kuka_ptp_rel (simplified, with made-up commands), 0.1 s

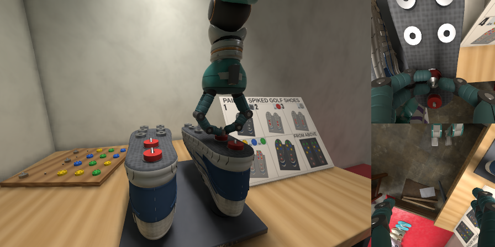R joints 106 60 -48 105 110 -114 -14, 412 -151 347, 0 0 -100, 1 100 0, 126, tips 0 -75 146, 12 74 147, -12 74 147. L joints 154 -20 147 119 73 70 -89, 409 201 181, -1 1 -100, 81 -58 -1, 10, tips 0 16 129, 12 -11 131, -12 -12 130. Torso joints 456. Base. Head 46 11. Camera 171 67 256, 68 70 -19, 72 -70 0

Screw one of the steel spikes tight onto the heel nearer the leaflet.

R: PTP_REL {A1 -0.29, A2 -0.04, A3 -0.11, A4 0.05, A5 -0.10, A6 0.15, A7 -0.07}
L: PTP_REL {A1 0.05, A2 -0.05, A3 0.51, A4 0.25, A5 0.30, A6 -0.75, A7 -12.19}
L: GRIP(0.0)
SET_torso({t1 1.0})
